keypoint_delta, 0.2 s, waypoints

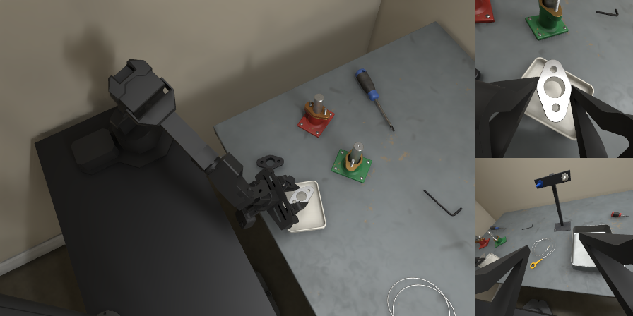R 214 768 -158, 69 42 59, 65 1 -76, 66. L 64 1020 366, 62 74 25, 39 -1 -92, 41. Camera 1086, -8 90 42, 100 9 0

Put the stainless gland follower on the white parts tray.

R500500500500500499500500500 L502517493498500502503499494
